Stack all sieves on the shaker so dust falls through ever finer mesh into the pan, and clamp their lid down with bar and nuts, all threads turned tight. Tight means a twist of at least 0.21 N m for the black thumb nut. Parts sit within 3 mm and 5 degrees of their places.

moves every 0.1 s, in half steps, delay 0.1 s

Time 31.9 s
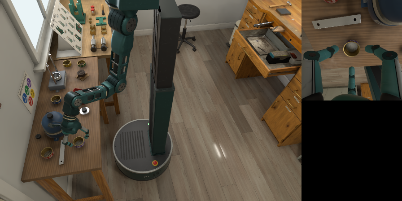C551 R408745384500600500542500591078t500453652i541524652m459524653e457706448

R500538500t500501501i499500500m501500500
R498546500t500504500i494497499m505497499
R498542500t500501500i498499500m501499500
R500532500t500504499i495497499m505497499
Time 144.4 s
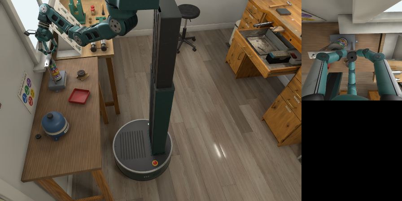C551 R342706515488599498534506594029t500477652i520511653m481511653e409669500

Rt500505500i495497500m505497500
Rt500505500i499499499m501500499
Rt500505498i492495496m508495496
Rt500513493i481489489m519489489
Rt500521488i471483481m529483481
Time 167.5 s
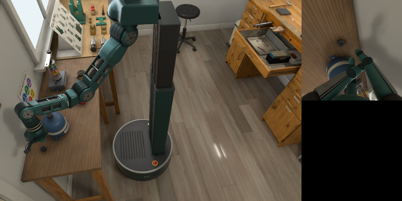C551 R362734374458589515429457556030t500535635i516509662m485509661e422692419

R506460500
R502480500
hold
hold
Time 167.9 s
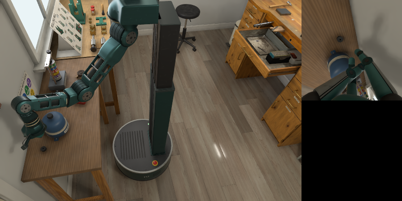C551 R364726374458589515429457556030t500535635i516509662m485509661e421690417

hold
Rt500499501m499501501
Rt500484512i509505501m490506502
Rt500453525i528516501m472516501
Rt500422525i540523498m455526496
Rt500403507i546526491m457525492
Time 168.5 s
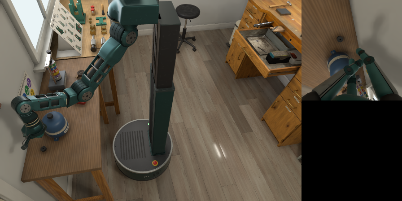C551 R364727374458589516429457556034t500506654i531518663m470517663e421690417

Rt500430496i533519490m465520489
Ri522513492
Rt500483493i511506495
Rt500491496
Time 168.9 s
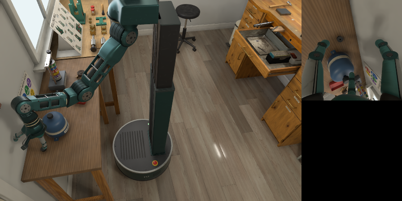C551 R364727374458589516429457556143t500423656i570541654m429541653e421690417

Rt500498498i499499499m501499500
R502502496498504498500t500507499i493496499m507496500
R505504490494510494500t500513500i490494500m510494500
R507508484489516491500t500511500i490494500m510495500
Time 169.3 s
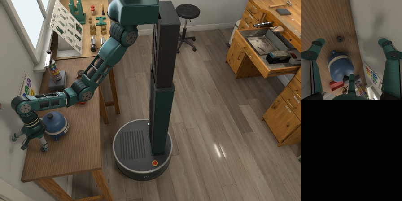C551 R364727374459590516430458557144t500420653i570540653m430540653e421690417

R509512479485522487500t500508500i490494500m509495500
R509518479483528485500t500505500i490494500m510494500
R507522484483530485500t500504500i490494500m510494500
R501528490483528485500t500505500i490494500m509495500
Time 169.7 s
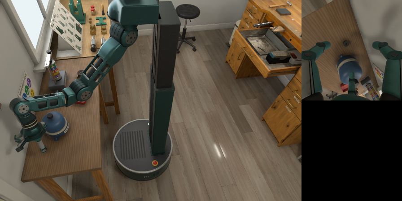C551 R366730370469594513437470571116t500432653i557533653m443533653e420689417

R498534496485528485500t500507500i490494500m510494500
R492538502485530483500t500508500i490494500m510494500
R487542511487530483500t500509500i490494500m510494500
R483542519489528483500t500509500i490494500m510494500
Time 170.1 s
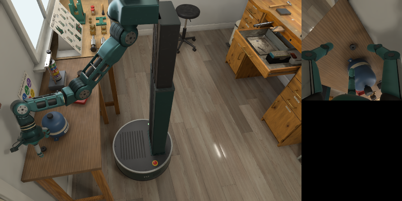C551 R366738369486599506454488588090t500441653i543525653m456525653e417689422

R483542523489526483500t500508500i490494500m510494500
R487534521491522486500t500508500i490494500m511494500
R491524517493516490500t500511500i495497500m505497500
R494514508496510494500t500512500i495497500m505497500
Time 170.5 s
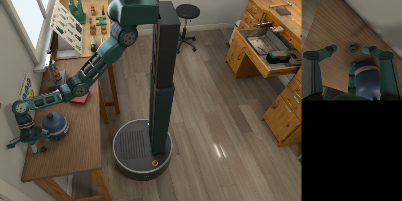C551 R363746373498600501471498596065t500452653i532518653m468519653e414689426

R496506502t500513500
R498502500t500503499i494497499m506496499
Rt500509497i487492495m514492495
Rt500502499i499499499m502499499
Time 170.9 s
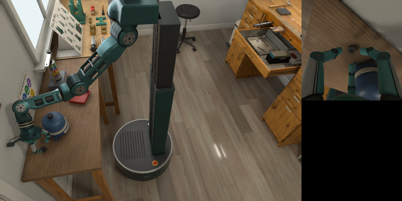C551 R362748374500600500473500596050t500463652i527516652m473516652e413689426

Rt500508498i495497498m505497498
Rt500500501i507504502m493504502
Ri506503502
hold
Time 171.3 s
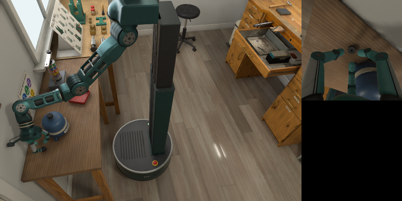C551 R362748374500600500473500596041t500469651i524514651m476514651e413689426

Rt500499501
R500502502t500501501i498499501m502499501
R500518502t500504500i496498500m503498500
R500534500t500505500m504498500
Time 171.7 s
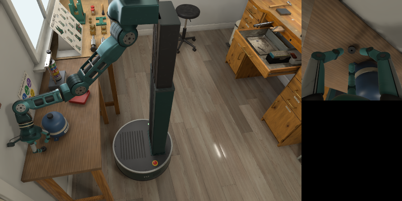C551 R362748374500600500473500596048t500467653i528516653m472516652e413689426

R502544500t500506499i493496498m506496498
R502546500t500502500i498499500m501499500
R500534500t500504499i495497499m505497499
R500516500t500499500i502501501m499501501
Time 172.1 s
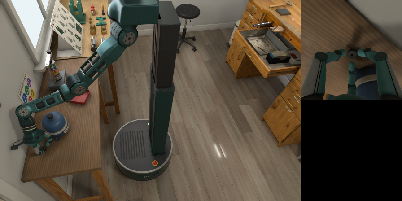C551 R363757374500600500473500596036t500473652i522513652m478513651e413688426

R500506500
R500502500500502500500
hold
hold
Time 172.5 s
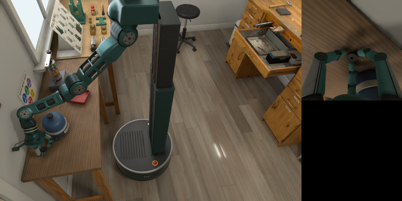C551 R363759374500600500474500596037t500473652i523513652m477513652e412687426

Rt500502500i498499500m502499500
Rt500504500i496498500m504498500
hold
Rt500504500i496498500m504498500
Rt500504500i496498500m504498500
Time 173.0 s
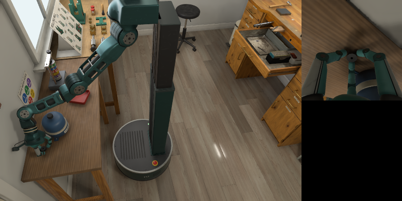C551 R362759374500600500474500597030t500476652i520512652m480512652e412687426

Rt500504500i496498500m504498500
Rt500504500i496498500m504498500
Rt500499500i499499499m501499499
Rt500505498i492495496m508495496
Rt500511495i485491492m515492492
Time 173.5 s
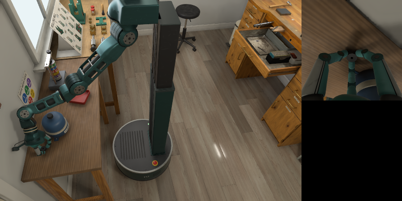C551 R363759374500600500474500597025t500479652i518510653m483510653e412687426

R500498500t500515493i481489489m519489489
R500484500m518490490
R500466502
R506446508500504502500
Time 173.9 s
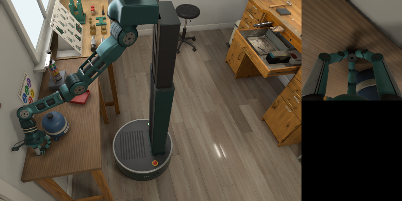C551 R362757374500600500474500597021t500481651i517510652m484509652e413689426

R515430513500510504500
R523420525500516504500
R526414539500520506500
R521414553498524506500
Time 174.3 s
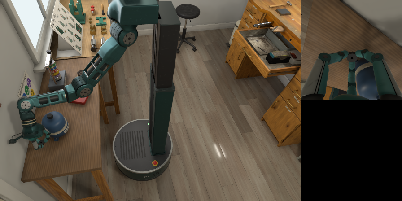C551 R366741378497600500482500598021t500481651i517510652m484509652e420699431

R513420561498524506500
R506426572498526506500
R500436580498528506500
R495454588498528506500
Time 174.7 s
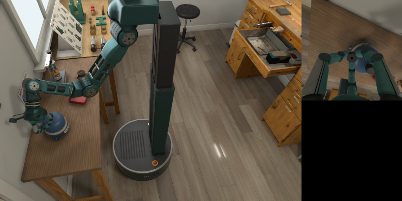C551 R368726390491600499499501600021t500481651i517510652m484509652e422703436

R487474593498528506500
R483494599498526506500
R481512599498526506500
R479524599496526506500
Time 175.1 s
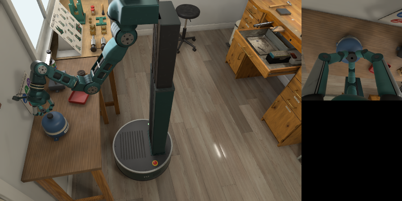C551 R365720413485599499521505598021t500481651i517510652m484509652e425708448

R479530597496524506500
R481532595496524506500
R481532597494524506500
R483532593494522506500
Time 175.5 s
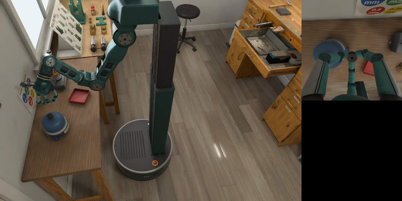C551 R361725431481598498537509592021t500481651i517510652m484509652e429712457

R485532587496522506500
R486526571498518506500
R491518549498512504500
R495510524498508502500
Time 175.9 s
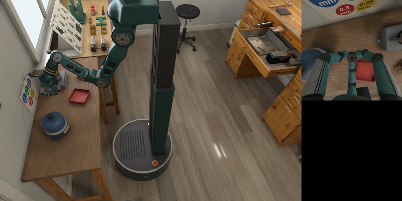C551 R358732450476597498551514585021t500481651i517510652m484509652e434716465

R498504508
hold
hold
hold
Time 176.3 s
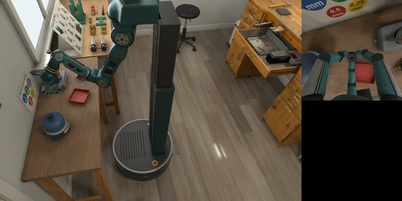C551 R357733453475597498553515583021t500481651i517510652m484509652e436716466

R500494500
R500482500e498482500
R500466500e500466500
R500456500e498456500
R500448500e494456500
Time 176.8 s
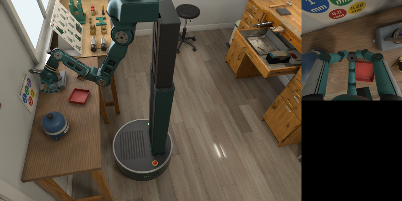C551 R357728453475597498553515583021t500481651i517510652m484509652e435710466

R500450500e494456500
R500458498e498458500
R500462498i482488489m517491490e500460500
R500462500e500460500
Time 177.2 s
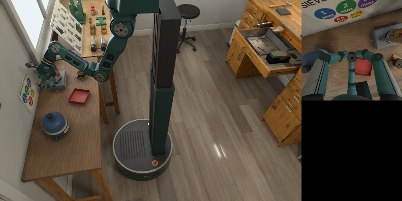C551 R357717453475597498553515583021t500481651i517510652m484509652e435701466

R500462500e500460500
R500462500i482488489m517491491e500460500
R500462500e500460500
R500468500e504462500
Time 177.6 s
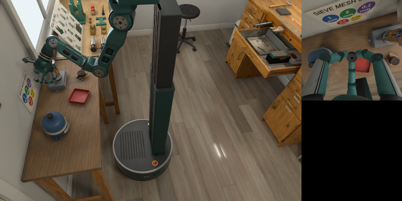C551 R357710453475597498553515583021t500481651i517510652m485509652e435694466

R500482500e506472500
hold
hold
R500498500i482488489m517492491
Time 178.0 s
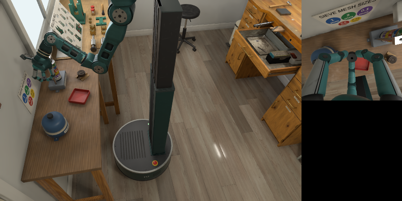C551 R357706453476597498553515583021t500481651i517510652m484509652e436688466

Ri482488489m517492491
Ri482488489m517492491
R499496510500500498500i482488489m517492491
R495494526502500494500i482488489m517492491
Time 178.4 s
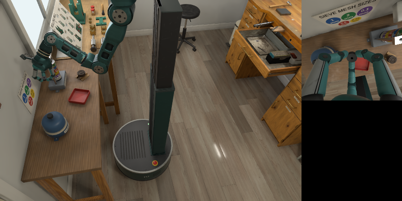C551 R357706453475597498553515583021t500481651i517510652m484509652e436689466

R489492549501500488500i482488489m517492491
R482488575501500484500i482488489m517492491
R479484591501502480500i482488489m517492491
R477484599501502478500i482488489m517492491
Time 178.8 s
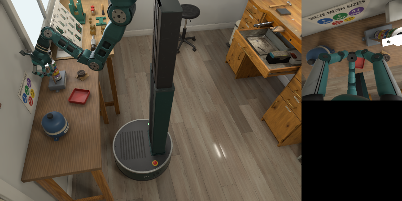C551 R354703466485599499555509583021t500481651i517510652m484509652e425683473

R481486587501502480500i482488489m517492491
R486490567503502484500i482488489m517492491
R492494542503500490500i482488489m517492491
R495496522502500496500i482488489m517492491
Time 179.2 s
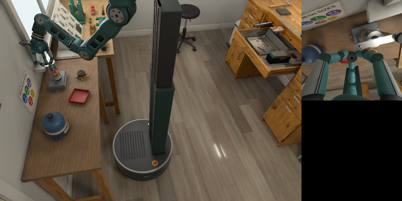C551 R351701483499600500557501583021t500481651i517510652m484509652e416674481

R498498508i482488489m517492491
Ri482488489m517492491
Ri482488489m517492491
Ri482488489m517492491
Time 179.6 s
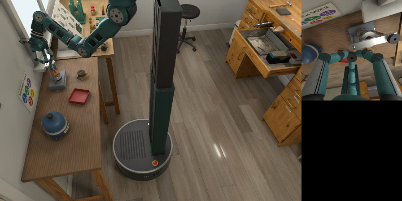C551 R350701485500600500557500582021t500481651i517510652m484509652e416674482

Ri482488489m517492491
Ri482488489m517492491
Ri482488489m517492491
Ri482488489m517492491
Ri482488489m517492491
R494502502i482488489m517492491
R484510509502500502500i482488489m517492491
R483516511i482488489m517492491
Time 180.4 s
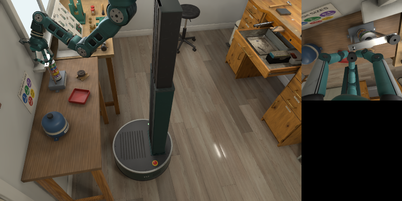C551 R349702486499600501556500583021t500481651i517510652m484509652e415673482

R488518507t501513494i482488489m517492491
R496516504500500502500t501513494i482488489m517492491
R500512500t501513494i482488489m517492491
R500508500t501513494i482488489m517492491
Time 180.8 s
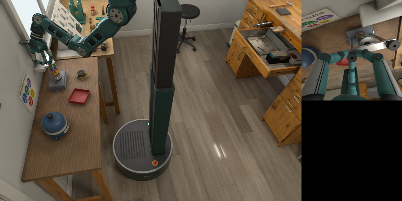C551 R347705487499600501557500582021t500481651i517510652m484509652e416673482

Rt501513494i482488489m517492491
R500500500t501513494i482488489m517492491
Rt501513494i482488489m517492491
Rt501513494i482488489m517492491
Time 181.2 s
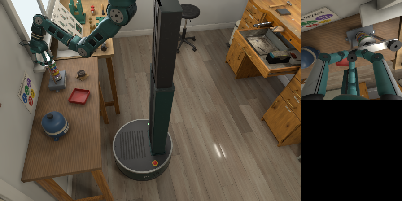C551 R347706487498600501557500582021t500481651i517510652m484509652e416674482

Rt501513494i482488489m517493491
R500502500t501513494i482488489m517493491
Rt501513494i482488489m517493491
R500504500t501513494i482488489m517493491
R500502498500506500500t501513494i482488489m517493491
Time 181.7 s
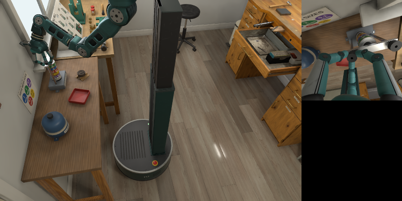C551 R347706487498600501557500582021t500481651i517510652m484509652e416674482

R498500498500516500500t501513494i482487489m517493491
R498500498500530500500t501513494i482487489m517493491
R498500498500548500500t501513494i482487489m517493491
R498500498500562500500t501513494i482487489m518493491
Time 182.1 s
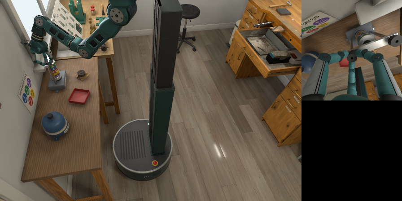C551 R347706487499600501574500568021t500481651i517510652m484509652e418676480

R498500498500572500500t501513494i482487489m517493491
R498500500502572500500t501513494i482487489m518493491
R498500500502568502500t501513494i482488489m517493491
R498500500502556502500t501513494i482487489m517493491
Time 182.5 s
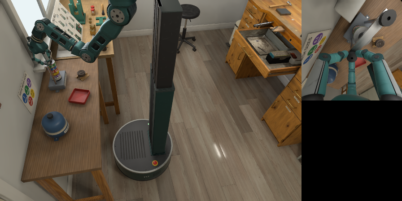C551 R347706487500600502596499527021t500481651i517510652m484509652e421679477

R498500500500538500500t501513494i482487489m517493491
R500500500500522500500t501513494i482487489m517493491
Rt501513494i482487489m517493491
Rt501513494i482487489m517493491
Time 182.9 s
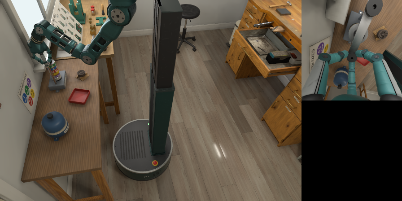C551 R347706487500600502600500502021t500481651i517510652m484509652e422680474

Rt501513494i482487489m517493491
Rt501513494i482487489m517493491
Rt500507497i491493495m509496496
Rt500501500i499500500m501500500
Rt500499500i501500500m499500500
Rt500498500i501501500m499501500
Rt500498499i501501499m498501499
Rt500498500i502501500m498501500
Rt500494500i506503500m493504500
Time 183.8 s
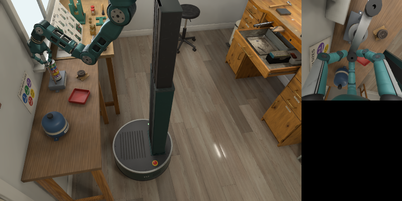C551 R347706487500600502600500502027t500478651i519511652m482511652e422680474

hold
hold
hold
Rt500499500
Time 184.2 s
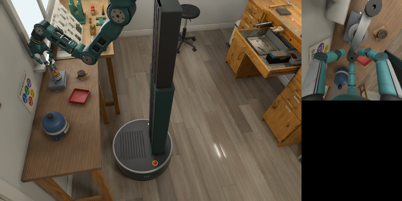C551 R347706487500600502600500502039t500473652i524514652m476514652e422680474

R500500500498500500500
R500500500498498500500
R500500502498498500500
R492500494
R475500479498500500500
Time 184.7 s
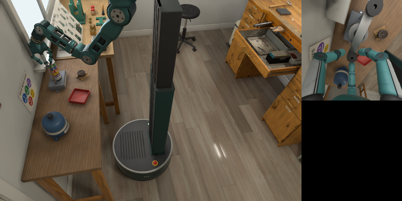C551 R347706487500600501600500503040t500472652i525514652m475514652e421679474

R481500473
R507500476t500500501
R527502483i494496499
R538502494i491495498
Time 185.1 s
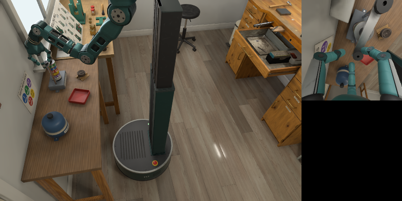C551 R345706484500600500600500503045t500472652i531518654m475514652e420679473

R534500508i491495498
R525500525i496498499
R512500535i501500500
R498502544
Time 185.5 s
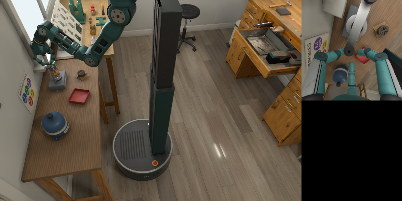C551 R352706484499600500600501503040t500470653i523513652m475514652e425682473

R488502545t500506498
R480500533t500508497
R471498514t500504498
R464500494t500501500
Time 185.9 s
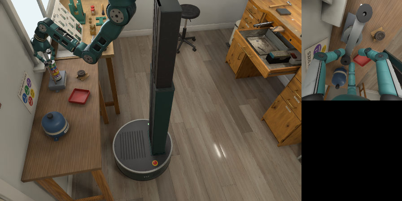C551 R349707492500600500600500503040t500472652i524514652m475514652e423680477

R463500478t500499501m503498500
R466500468m507496499
R480502467m509495498
R502502466t500499500m505497499
